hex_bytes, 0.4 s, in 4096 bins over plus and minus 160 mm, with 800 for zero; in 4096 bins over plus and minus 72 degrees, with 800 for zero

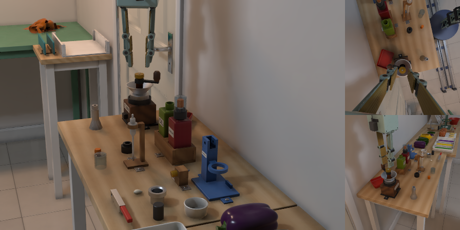R -98 418 1607, 0 100 0, -100 0 3, 40. Camera 629, 0 35 94, 100 -1 0

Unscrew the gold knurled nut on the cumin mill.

7F37FA8AA800800800C65
